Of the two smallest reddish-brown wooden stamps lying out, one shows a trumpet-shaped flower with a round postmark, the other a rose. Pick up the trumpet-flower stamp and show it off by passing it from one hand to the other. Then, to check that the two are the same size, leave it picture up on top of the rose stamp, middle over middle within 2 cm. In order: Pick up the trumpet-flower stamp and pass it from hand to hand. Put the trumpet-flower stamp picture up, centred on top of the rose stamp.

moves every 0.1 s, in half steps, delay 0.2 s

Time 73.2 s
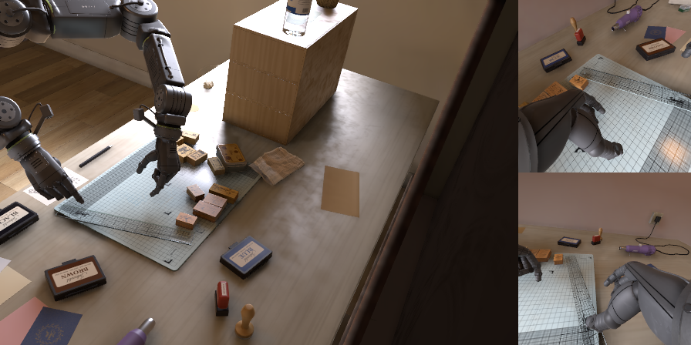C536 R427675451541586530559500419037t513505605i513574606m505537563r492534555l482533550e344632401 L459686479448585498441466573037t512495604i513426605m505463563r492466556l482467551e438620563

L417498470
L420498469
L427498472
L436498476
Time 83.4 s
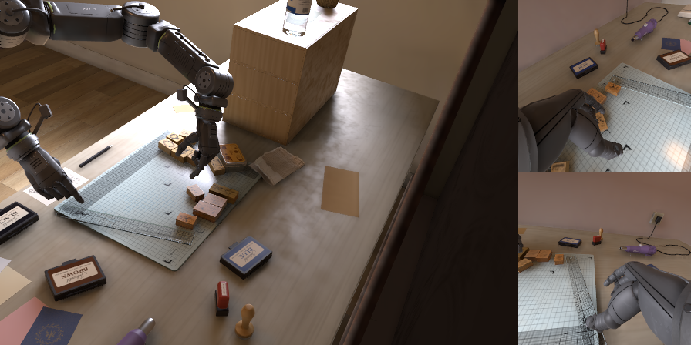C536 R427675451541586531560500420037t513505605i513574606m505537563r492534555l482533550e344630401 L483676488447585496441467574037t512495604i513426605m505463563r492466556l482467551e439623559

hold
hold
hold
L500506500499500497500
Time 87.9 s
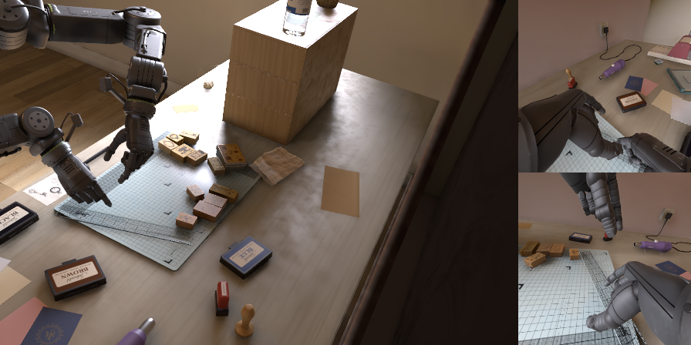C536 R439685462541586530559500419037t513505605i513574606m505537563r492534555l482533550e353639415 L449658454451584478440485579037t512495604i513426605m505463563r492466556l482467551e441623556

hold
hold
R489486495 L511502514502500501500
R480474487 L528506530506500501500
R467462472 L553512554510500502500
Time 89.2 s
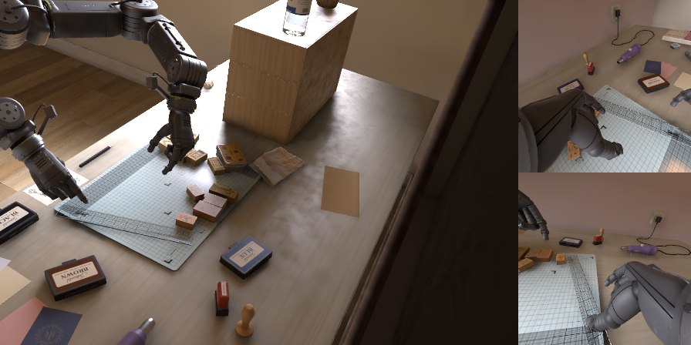C536 R428675452542586530559499419037t513505605i513574606m505537563r492534555l482533550e345634402 L470664474449585487441476577037t512495604i513426605m505463563r492466556l482467551e439619561

R496498500 L554566557514500502500
L537558540511500500500
L524546526509500500500
L511528514
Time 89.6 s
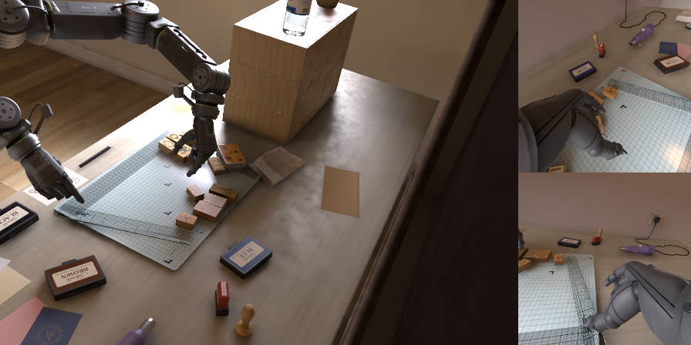C536 R427675451542586530559500419037t513505605i513574606m505537563r492534555l482533550e344632401 L481674486447585495441468574037t512495604i513426605m505463563r492466556l482467551e439621560

hold
L500504504
hold
hold
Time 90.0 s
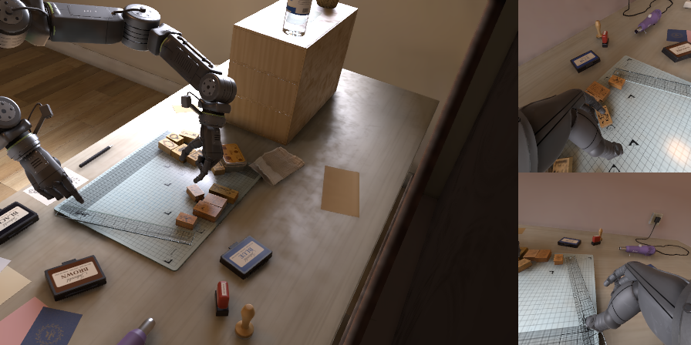C536 R427675451542586530559500419037t513505605i513574606m505537563r492534555l482533550e344632401 L484680489447585498441465573037t512495604i513426605m505463563r492466556l482467551e440624558

hold
L498506499
L498514499
L498522499
L496526500
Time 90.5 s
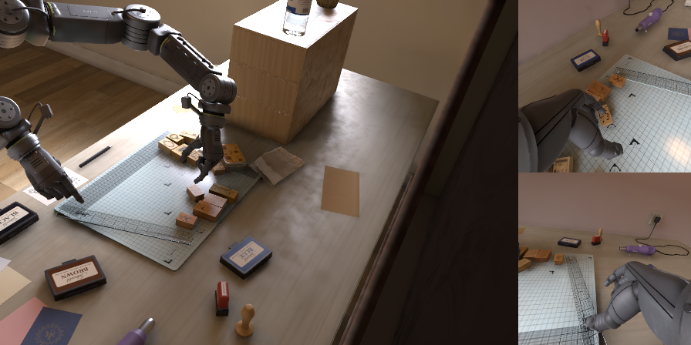C536 R427675452542586530559500419037t513505605i513574606m505537563r492534555l482533550e344632401 L485681490447585498441465573037t512495604i513426605m505463563r492466556l482467551e440624558

L496524500
L496520500
hold
hold
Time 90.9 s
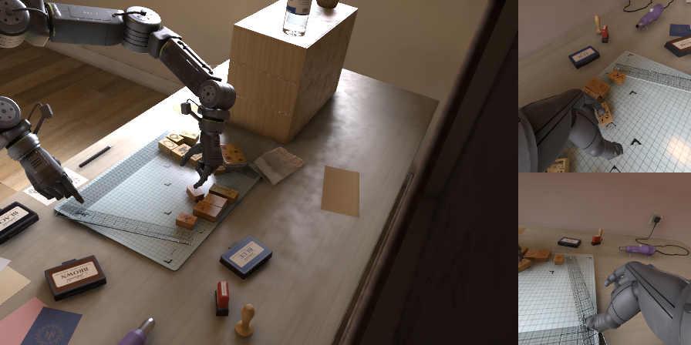C536 R427675452542586530559500419037t513505605i513574606m505537563r492534555l482533550e344632401 L485685490447585498441465573037t512495604i513426605m505463563r492466556l482467551e440625557

L488502497
L478502495500500500500
L464502488
L449502482
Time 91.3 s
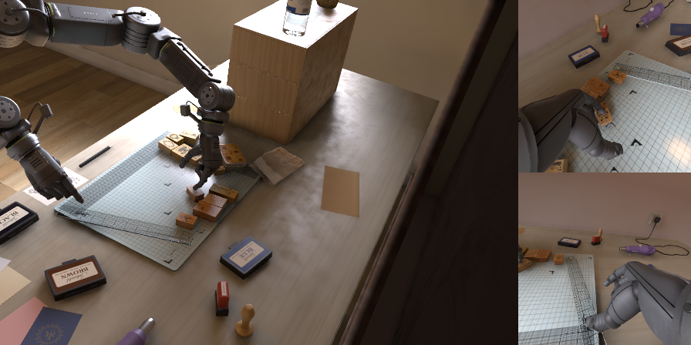C536 R427675452542586530559500419037t513505605i513574606m505537563r492534555l482533550e344632401 L484685489448585497441466573037t512495604i513427605m505463563r492466556l482467551e440625557

L434502477
L426502474i500498500
L421498471i500499500
L419496470
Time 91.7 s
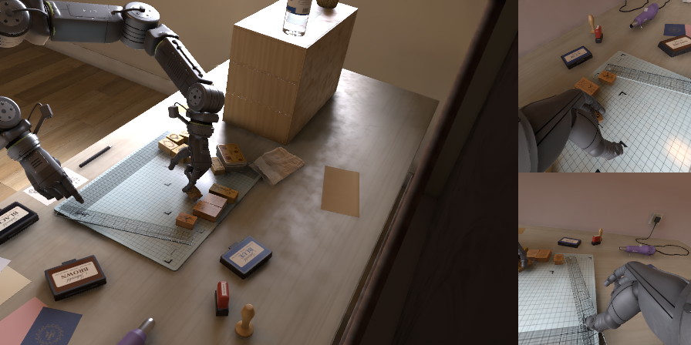C536 R427675451541586530559500419037t513505605i513574606m505537563r492534555l482533550e344632401 L477686486448585498441466573037t512495604i513426605m505463563r492466556l482467551e439623560

L415498469i500501500
L417498470
L417498470
L417498470
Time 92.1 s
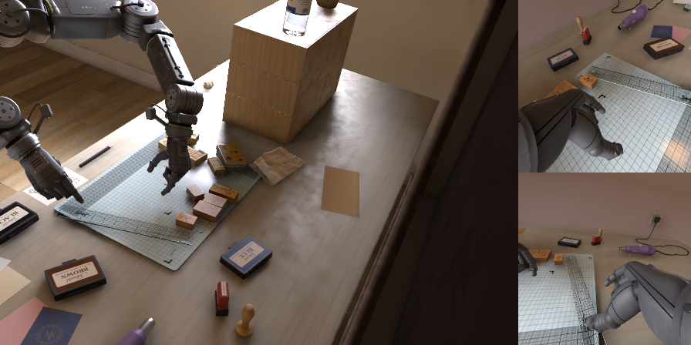C536 R427675452542586530559500419037t513505605i513574606m505537563r492534555l482533550e344632401 L465686482448585498441466573038t512495604i513426605m505463563r492466556l482467551e438621562

L417498470
L417498470
L417498470
L420498469
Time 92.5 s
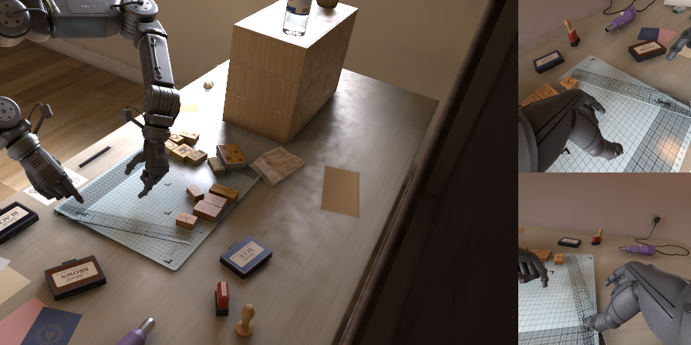C536 R427675452542586530559500419037t513505605i513574606m505537563r492534555l482533550e344632401 L452686477448585498441466573037t512495604i513427605m505463563r492466556l482467551e437620563

L427498472
L436498476
L451498482
R499500502 L464494486
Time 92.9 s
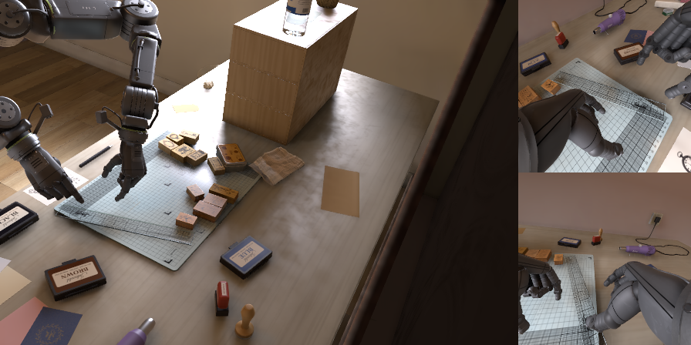C536 R427675452542586530559500419037t513505605i513574606m505537563r492534555l482533550e344632401 L441686472448585498441466573037t512495604i513427605m505463563r492466556l482467551e438621562

R509502510 L478478490
R521506522 L491454490
R538516537 L509428480492500499500
R550526549 L525406468483500499500
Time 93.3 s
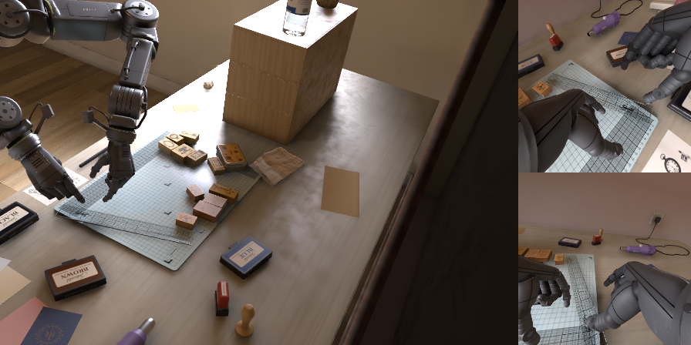C536 R428675452541586530559500420037t513505605i513574606m505537563r492534555l482533550e344632402 L436684469448585497441466573037t512495604i513427605m505463563r492466556l482467551e438622561

R549536548 L542398451475500498500
R540542542 L551400440470500498500
R528540530e518532539 L552412438473500497500
R518532519501500498500e509534528 L546424442475500498500
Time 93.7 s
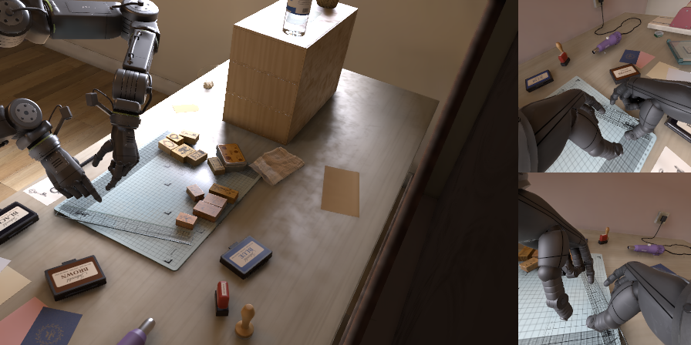C536 R435679459541586530559500420037t513505605i513574606m505537563r492534555l482533550e350634409 L440671464449585490441473576037t512495604i513427605m505463563r492466556l482467551e438621561

R507522510e502528516 L536440455481500498500
L524454467486500498500
L513472482
hold
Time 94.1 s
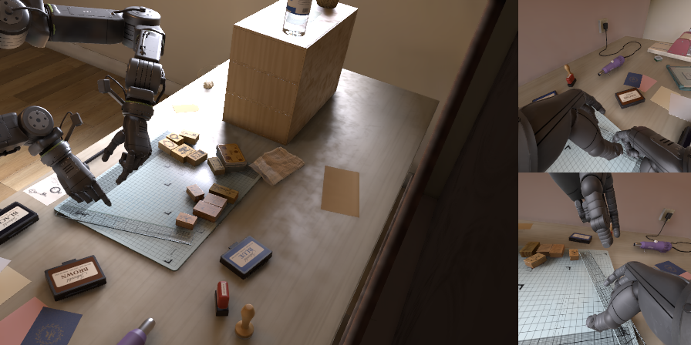C536 R439684462541586530559500420037t513505605i513574606m505537563r492534555l482533550e353639414 L448660455450584480441483579037t512495604i513427605m505463563r492466556l482467551e441624557

L499492497496500498500
L498496499
hold
L497498501500500500500
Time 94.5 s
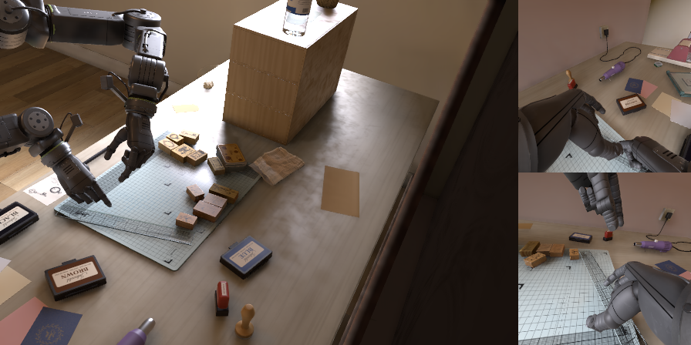C536 R439685462542586530559500420037t513505605i513574606m505537563r492534555l482533550e353640415 L449657453450584477440486579037t512495604i513427605m505463563r492466556l482467551e441625555

R498496499 L499500502
R492486494 L511502514502500501500
R482474487 L528504530506500501500
R466462474 L551510553511500500500
R454456462 L570516573513500501500
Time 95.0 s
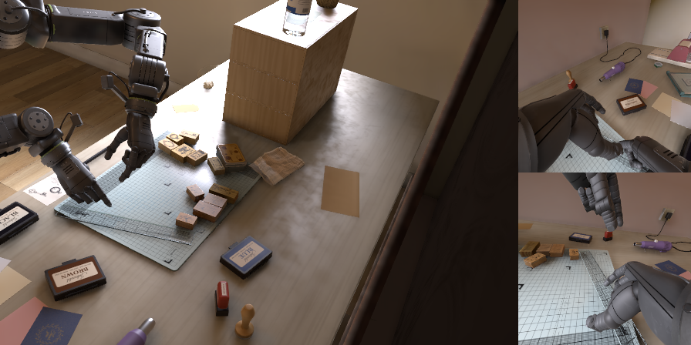C536 R438684462542586530559500419037t513505605i513574606m505537563r492534555l482533550e352639414 L449657454450584477441486579037t512495604i513427605m505463563r492466556l482467551e441624556

R449458453 L583524585514500502500
R451464454e463468446 L589528590515500500500
R458472462e469464456 L589536590517500501500
R468480473e480460467 L587542589517500501500
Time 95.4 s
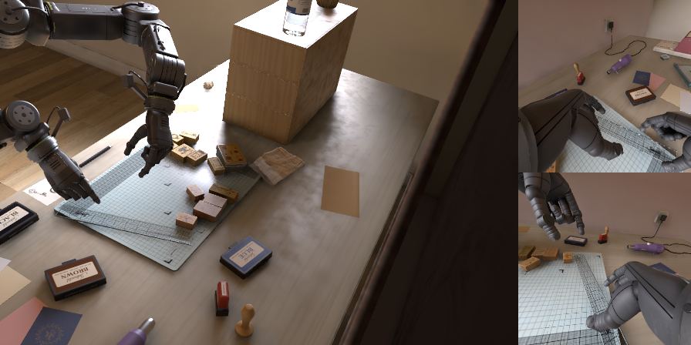C536 R433678457542585530559500419037t513505605i513574606m505537563r492534555l482533550e348636407 L459660463449584482441481578037t512495604i513427605m505463563r492466556l482467551e439621560

R479486484e490474483 L584550586517500501500
R488492492 L579558583517500501500
L569564572515500500500
L555566558515500500500
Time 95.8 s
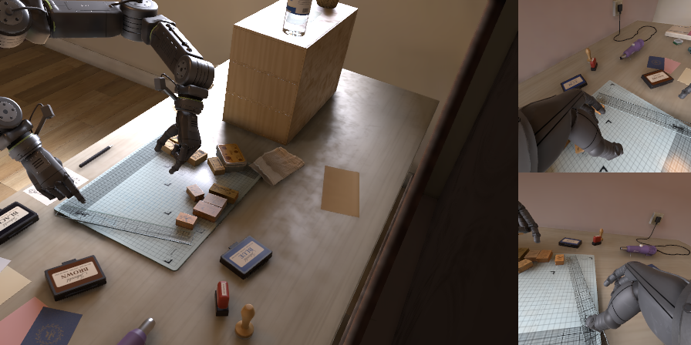C536 R428675452542585531559500419037t513505605i513574606m505537563r492534555l482533550e344631401 L473666478448585489441473576037t512495604i513427605m505463563r492466556l482467551e439620561

L537558540
L524546526509500500500
L511528514
hold
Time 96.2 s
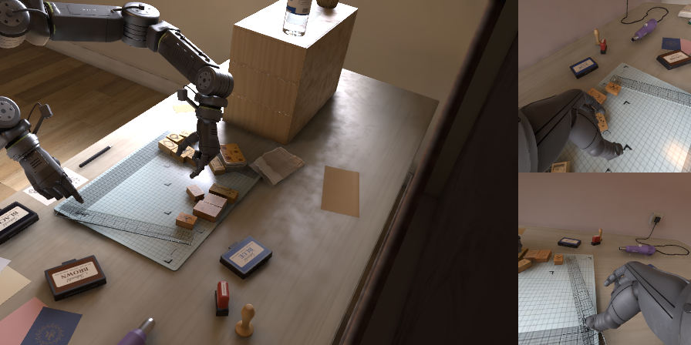C536 R427674451542586530559500419037t513505605i513574606m505537563r492534555l482533550e344630401 L483676488447585496441467574037t512495604i513427605m505463563r492466556l482467551e439623559

hold
L497500501
L497500501
hold
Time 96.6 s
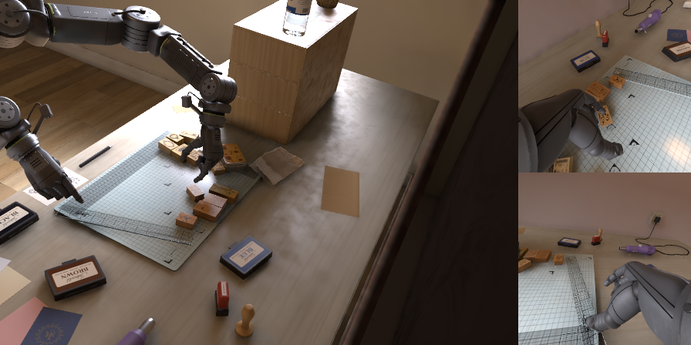C536 R427674451542586530559500419037t513505605i513574606m505537563r492534555l482533550e344630401 L485680490447585498441465573037t512495604i513427605m505463563r492466556l482467551e440625558

L497500501
L497506501501500498500
L497514501
L497522501
L497526501
L497524501
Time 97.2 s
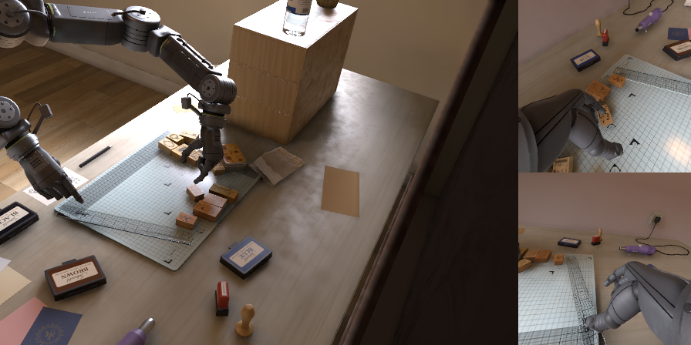C536 R427674451542586530559500419037t513505605i513574606m505537563r492534555l482533550e344630401 L485681490448585498441466573037t512495604i513427605m505463563r492466556l482467551e440625558

L496520500
hold
L496506500
L488504497
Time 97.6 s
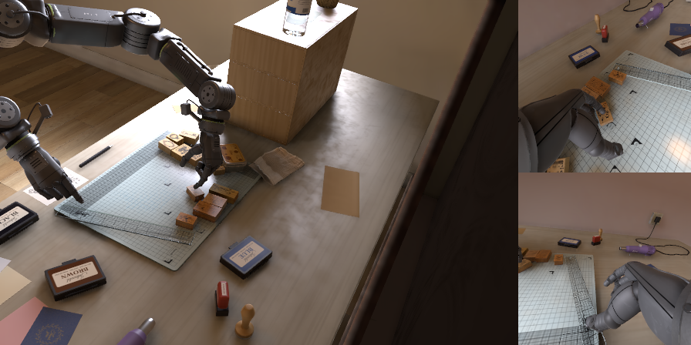C536 R427674451542586530559500419037t513505605i513574606m505537563r492534555l482533550e344630401 L485685490448585498441466573037t512495604i513427605m505463563r492466556l482467551e440626558

L479502493i500499500
L464502488500500500500
L448502483
L434502477i500498500
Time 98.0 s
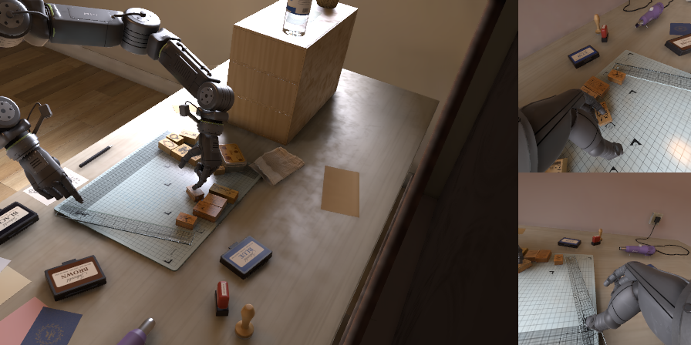C536 R427674451542586530559500419037t513505605i513574606m505537563r492534555l482533550e344630401 L484685489448585498441466573037t512495604i513428605m505463563r492466556l482467551e440626558

L426502474i499498500
L421500471
L419498470
L417498470i500501500
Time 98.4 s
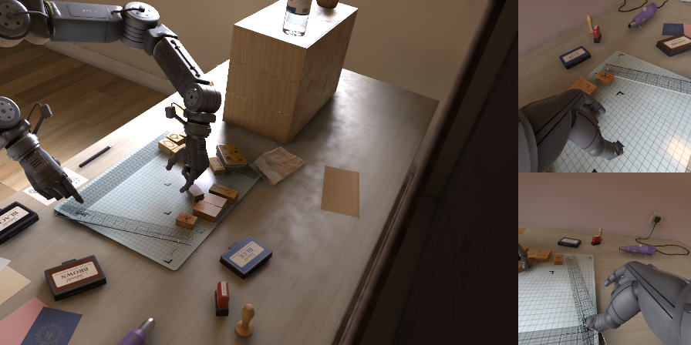C536 R427675451542586531559500419037t513505605i513574606m505537563r492534555l482533550e344630401 L475686486448586498441466573037t512495604i513426605m505463563r492466556l482467551e439623561

L417498470
L417498470
L417498470
L418498468
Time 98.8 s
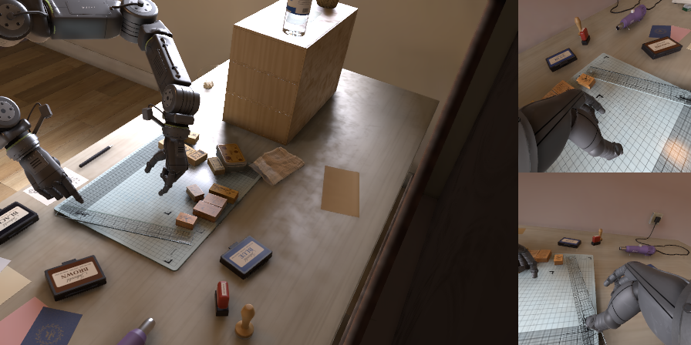C536 R427674451542586530559500419037t513505605i513574606m505537563r492534555l482533550e344630401 L463686481448586498441466573037t512495604i512426605m505463563r492466556l482467551e438620563

L417498470
L417498470
L419498470
L425498471
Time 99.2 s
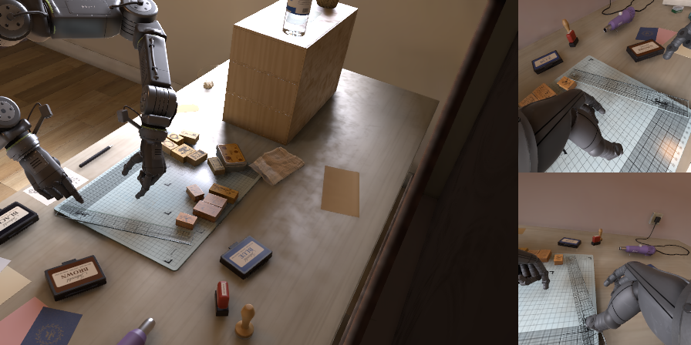C536 R427674451542586530559500419037t513505605i513574606m505537563r492534555l482533550e344630401 L451686476448586498441466573037t512495604i512427605m505463563r492466556l482467551e437620563

L436498476
L451498482
R499500502 L464496486
R509502510 L478478490
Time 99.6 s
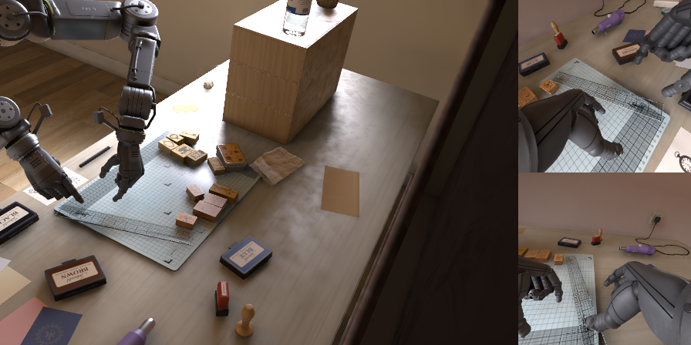C536 R427674451542586530559500419037t513505605i513574606m505537563r492534555l482533550e344630401 L439686471448586498441466573037t512495604i512427605m505463563r492466556l482467551e438622562

R521506522 L491456490
R538516539 L509428480492500499500
R550526551 L525406468484500497500
R550536549500498500500e542536563 L542398451475500498500
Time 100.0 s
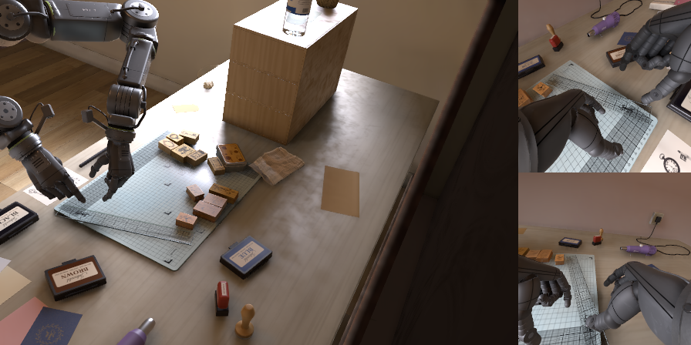C536 R428675453542586531559500420037t513505605i513574606m505537563r492534555l482533550e345631402 L435684469448585498441466573037t512495604i512427605m505463563r492466556l482467551e438622561

R542542543e528550556 L551400440472500499500e512506479
R528540530e517550545 L550412437472502499500
R516536518 L546424442475500498500
R507524510 L534440454479500497500
